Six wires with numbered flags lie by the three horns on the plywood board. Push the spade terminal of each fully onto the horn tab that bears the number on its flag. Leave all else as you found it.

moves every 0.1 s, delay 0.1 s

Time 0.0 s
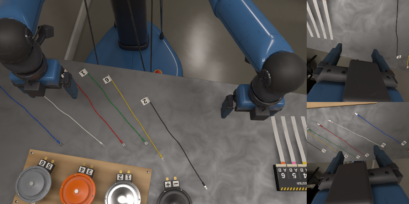C569 R438660322500600500400500505094e425626397 L559670310500600500400500505094e537623386

hold
R500501500 L500499500
R500505500e500505500 Le500505499
R500510500e500511500 Le500510498
R500513500e500515500 Le501514498
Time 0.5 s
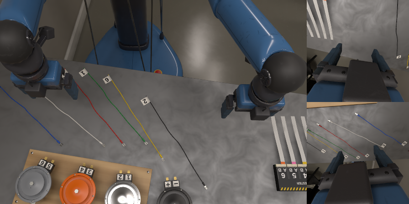C569 R438663322500600500400500505094e425628397 L559670310500600500400500505094e538625386

R500515500e500516500 Le501515497
R500515500e500516500 Le501514497
R500512501e500513500 Le501512497
R500508500e500509500 L500500500
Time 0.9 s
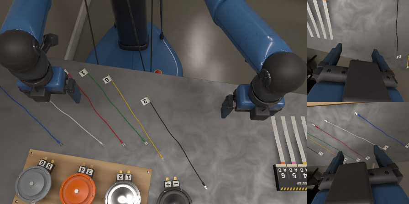C569 R438669322500600500400500505094e425634397 L559670310500600500400500505094e538630385

R500504500
hold
hold
hold
R499501496497497500460
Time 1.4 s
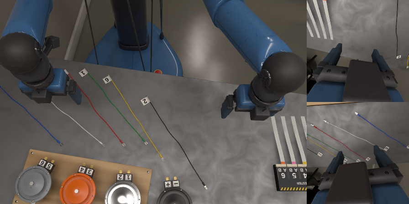C569 R438670322500600500400500505094e425636397 L559670310500600500400500505094e538631384

R498503492493494500460
R497504487490492500460
R496504485488490499460
R496504484487490499460
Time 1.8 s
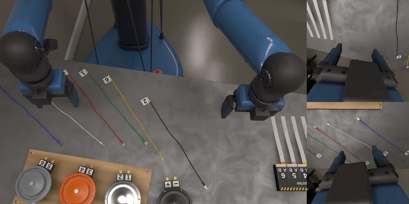C569 R437671319500600491400500497077e424637399 L559670310500600500400500505094e538631385

R497504483487490499460
R496504484487489498460
R496504484487489497460
R496504484487490496469
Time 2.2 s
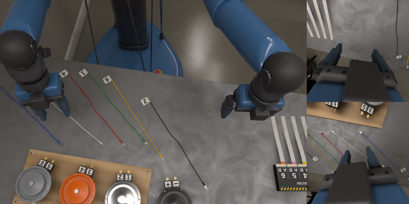C569 R436673312505596473402500481043e422638404 L559670310500600500400500505094e538631385

R496505484487490496500
R496506485487489496500
R497508486488489495500
R497509486488489494500
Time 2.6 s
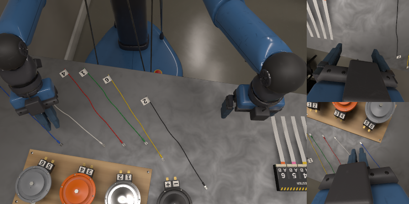C569 R434675305516589456406500465012e420640408 L559670310500600500400500505094e538632385

R497510488489490495500
R497509492491492496500
R498507495493494496500
hold
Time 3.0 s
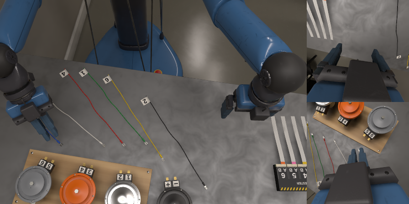C569 R432680299531578446413500450012e417640411 L558670310500600500400500505094e538632385

hold
hold
R500500500
R500502499499500500500
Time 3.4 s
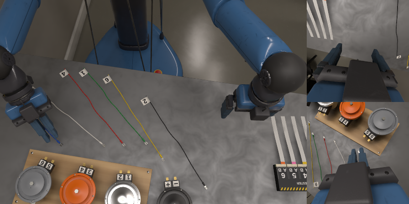C569 R432680299533577445414500449012e417640411 L559670310500600500400500505094e538631385

R501511496495499497500
R503520495491498494500
R503524496490498494500
R501522498492499495500
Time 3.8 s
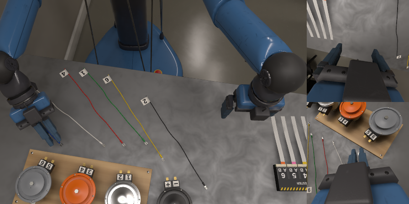C569 R433688297539568438415500447012e417641413 L559670310500600500400500505094e538632385

R500517500495499497500
R500511501
R499505501
hold
